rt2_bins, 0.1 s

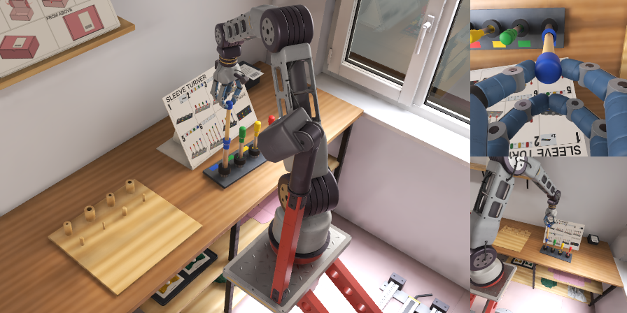R 738 -247 342, 0 0 -100, 8 100 0, 18, tips 18 -17 146, 18 17 146, -18 6 143, -18 -6 143. Base. Camera -217 962 1425, 45 -61 -65, -77 -64 6

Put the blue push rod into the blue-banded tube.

0 128 128 121 128 128 128 248 128 128 128 128 128 128 128 128 128 128 128 128 128 128 128
